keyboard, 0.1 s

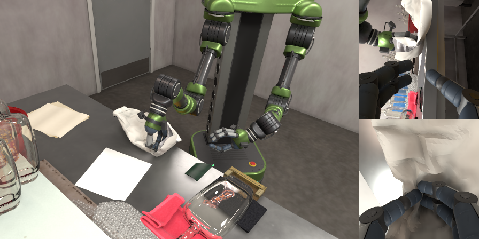R -40 624 752, 6 100 0, 57 -3 82, 0, tips 0 -5 142, 12 7 144, -12 7 145. L 179 625 810, -97 1 -23, 0 100 0, 18, tips 0 18 145, 12 -17 147, -12 -17 147. Camera 1403, 4 55 84, 100 -7 0

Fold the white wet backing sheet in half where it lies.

R> d1 r1 w2 thumb 0 -2 1 index 0 2 1 middle 0 2 1
